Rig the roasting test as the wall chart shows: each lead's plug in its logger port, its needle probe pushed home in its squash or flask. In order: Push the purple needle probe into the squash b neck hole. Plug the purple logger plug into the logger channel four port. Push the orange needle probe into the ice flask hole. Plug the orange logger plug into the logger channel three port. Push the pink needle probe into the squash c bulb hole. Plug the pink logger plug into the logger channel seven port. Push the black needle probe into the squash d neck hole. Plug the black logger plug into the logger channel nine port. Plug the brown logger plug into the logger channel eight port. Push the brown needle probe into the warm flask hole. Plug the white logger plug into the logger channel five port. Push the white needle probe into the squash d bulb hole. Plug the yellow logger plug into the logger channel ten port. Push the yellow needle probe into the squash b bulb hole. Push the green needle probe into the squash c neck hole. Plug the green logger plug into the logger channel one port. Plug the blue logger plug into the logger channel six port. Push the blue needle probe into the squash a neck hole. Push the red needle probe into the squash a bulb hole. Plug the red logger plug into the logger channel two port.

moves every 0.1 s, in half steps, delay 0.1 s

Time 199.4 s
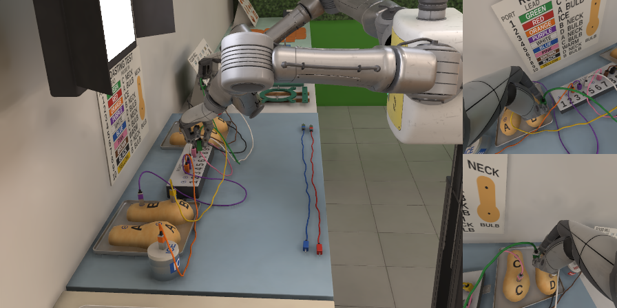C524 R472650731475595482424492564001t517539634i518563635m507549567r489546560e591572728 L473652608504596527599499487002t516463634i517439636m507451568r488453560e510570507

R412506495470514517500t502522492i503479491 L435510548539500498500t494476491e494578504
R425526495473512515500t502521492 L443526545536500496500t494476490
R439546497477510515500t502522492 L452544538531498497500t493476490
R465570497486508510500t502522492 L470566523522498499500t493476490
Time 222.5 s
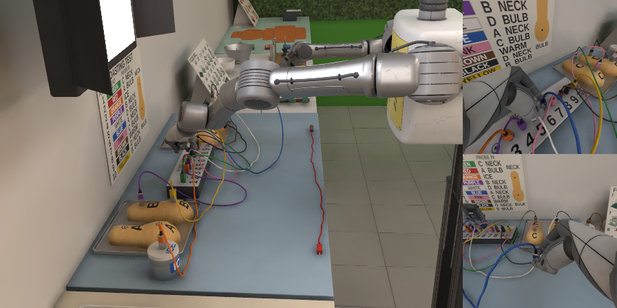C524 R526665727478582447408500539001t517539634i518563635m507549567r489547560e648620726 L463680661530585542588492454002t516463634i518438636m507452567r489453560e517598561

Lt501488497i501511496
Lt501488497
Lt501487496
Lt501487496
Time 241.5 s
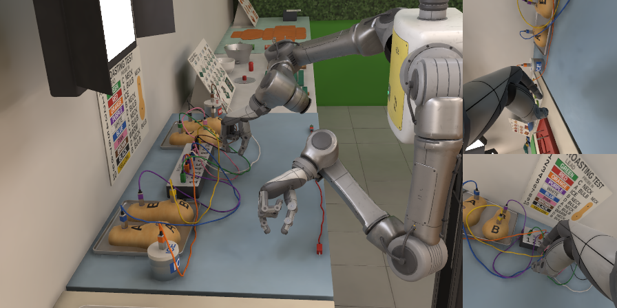C524 R501662615492600502411492544012t515531634i516571636m507547580r489544571e544615688 L523677529489567427599500486012t515469634i516429635m507453580r489456571e600684505

R541524601522494491500e546476566 L530504516496498500500
R538524599521494491500e550476566 L529504513
R538526598521494491500e553478563 L527506512498500499500
R538526598521494491500e557478560 L526506512496500499500
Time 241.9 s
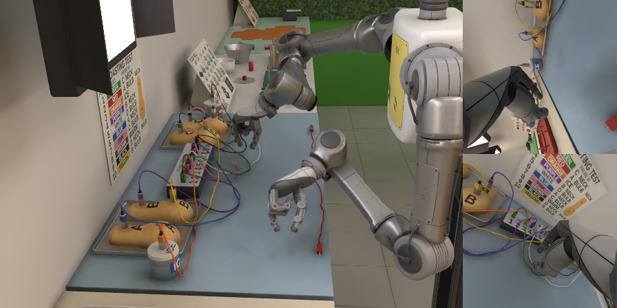C524 R510667637498599517408491539012t515531634i516571636m507547580r489544571e554611703 L530678533489565425599500486012t515469634i516429635m507453580r489456571e604684507

R538524598520494492500e560478557 L524506509
R538524598520494492500e561476553 L522506508497500501500e523502513
R538524598520494492500e561474548 L521506508497500501500e532504518
R538524598520496492500e562474545 L521506508e534502519
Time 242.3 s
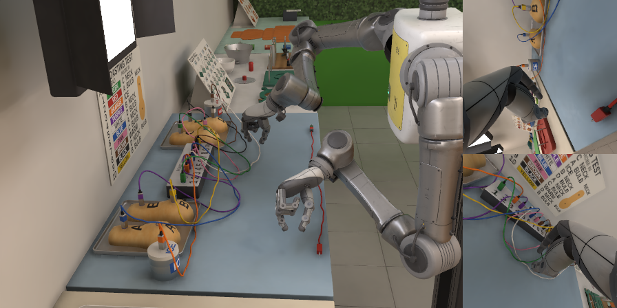C524 R518673659502595531406491533012t515531634i516571636m507547580r489544571e567606715 L534679535489563423599500486012t515469634i516429635m507453580r489456571e609685508

R538524598520496492500e562474540 L521506508498500499500e527500514
R538524598520494492500e563474536 L522508508497500501500
R541524596522494493500e562474534 L521510508497500501500
R543522595522494493500e562476529 L521510508
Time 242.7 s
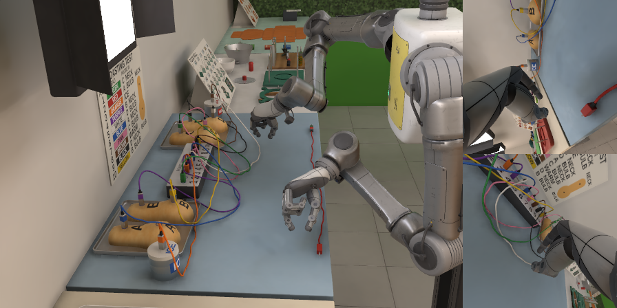C524 R526678680506589544404492528012t515531634i516571636m507547580r489544571e581601724 L539681537489562422599501486012t515469634i516429635m507453580r489456571e615685511

R550518594522494493500e562472528 L519510507498500499500
R558514590522494491500 L519510507
R565508584522494491500 L521512508497500501500
R573504579522494491500 L521512508
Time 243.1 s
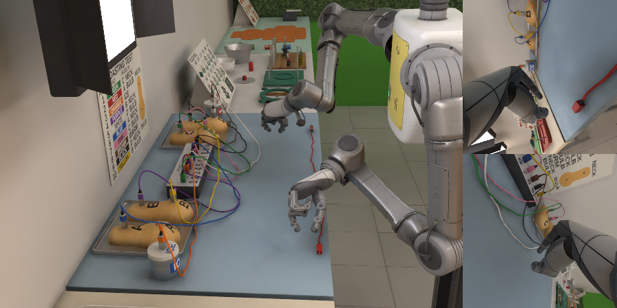C524 R537682701508581558403494523012t515531634i516571636m507547580r489544571e594595729 L542683539489561422599500486012t515469634i516429635m507453580r489456571e618685511

R579500574522492491500 L519512505498500499500
R582500573524492492500 L519512507498500499500e526496510
R580500572522494491500 L519512507e533494514
R579502574522494491500 L521512508e534494517
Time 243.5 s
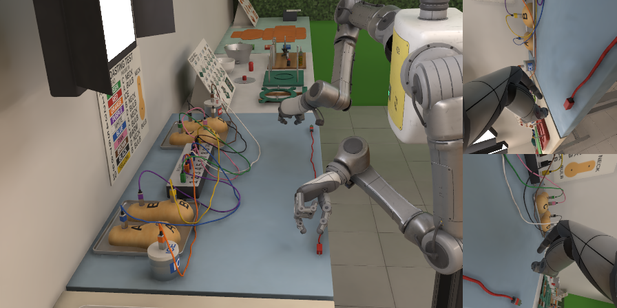C524 R556682719509568573401497516012t515531634i516571636m507547580r489544571e611588733 L547686541489559420599500486012t515469634i516429635m507453580r489456571e624684512

R572506570520496492500 L519510507498500499500e527496512
R560512563513496494500 L518510504497500501500e519498507
R549516559508498496500 L514508503
R540522558 L510506502
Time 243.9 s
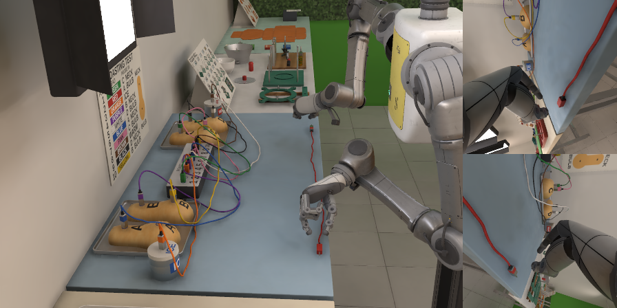C524 R568684732510560579401500512012t515531634i516571636m507547580r489544571e618584733 L550688543489558420599500486012t515469634i516429635m507453580r489456571e628683514

R534524553502500501500 L507504503
R525520541 L506504502
R516512525 L504502500498500499500
R509504510
